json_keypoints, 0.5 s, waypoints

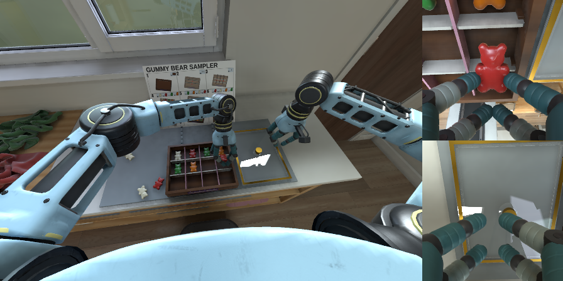R 395 -295 159, 0 0 -100, 0 100 0, 11, tips 19 -13 131, 19 14 131, -19 14 131, -19 -14 131. L 364 -91 91, -49 -2 -87, -2 -100 3, 21, tips 18 18 131, 19 -19 131, -19 -7 130, -19 7 130. Base. Camera 125 -10 594, 56 -6 -83, -11 -99 0
{"right": {"points": [394.1, -294.7, 278.6, 394.5, -310.0, 158.6, 394.6, -279.1, 158.6], "thumb": [18.6, -13.4, 130.7], "index": [18.6, 13.6, 130.8], "middle": [-18.6, 13.8, 131.1], "ring": [-18.6, -13.7, 130.8]}, "left": {"points": [422.4, -88.9, 195.4, 363.5, -111.8, 91.4, 364.3, -71.1, 90.0], "thumb": [18.4, 17.9, 130.7], "index": [18.6, -19.0, 130.8], "middle": [-18.6, -6.6, 130.4], "ring": [-18.6, 6.9, 130.4]}, "base": [0.0, 0.0, 0.000]}

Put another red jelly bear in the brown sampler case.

{"right": {"points": [393.7, -294.1, 279.0, 394.1, -309.6, 159.0, 394.2, -278.6, 159.0], "thumb": [18.6, -13.1, 130.7], "index": [18.6, 13.0, 130.8], "middle": [-18.6, 13.3, 131.0], "ring": [-18.6, -13.3, 130.7]}, "left": {"points": [423.6, -88.2, 162.1, 364.9, -103.7, 57.8, 365.4, -77.6, 56.8], "thumb": [18.4, 15.5, 130.1], "index": [18.6, -15.0, 129.9], "middle": [-18.6, -4.7, 129.3], "ring": [-18.6, 4.9, 129.3]}, "base": [-0.1, -0.2, 0.001]}
